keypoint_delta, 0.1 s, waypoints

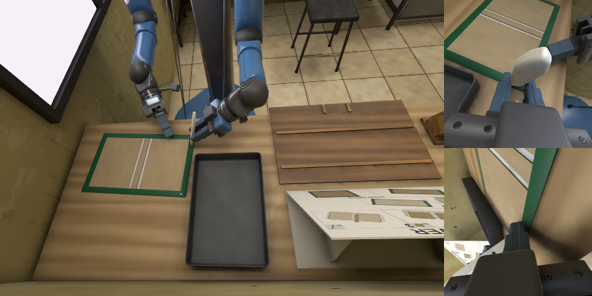R -234 604 393, 38 49 -79, -21 87 44, 0. L -133 562 361, -80 58 -15, -18 0 98, 23. Base. Camera 620, -8 88 48, 100 9 0

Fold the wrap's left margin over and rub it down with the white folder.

R500504499500504502500503503 L498507501504501476496501521 B500500500
